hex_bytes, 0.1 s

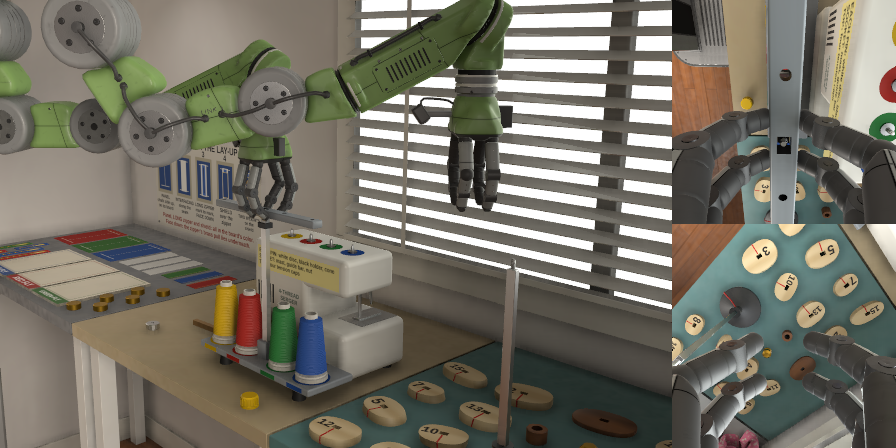R 199 214 1133, 0 100 0, -4 0 100, 30, tips 19 -23 147, 18 23 146, -18 23 146, -18 -23 146. L -124 287 1384, 0 100 0, 73 0 68, 15, tips 18 15 145, 18 -16 145, -18 -16 145, -18 16 145. Base. Camera 606, 0 22 98, 100 -1 0

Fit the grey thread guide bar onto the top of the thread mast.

800800800800800800C398008008008008008008008008008008008008037FC81D800800800FF8800800800800800800800800800800800800800800800
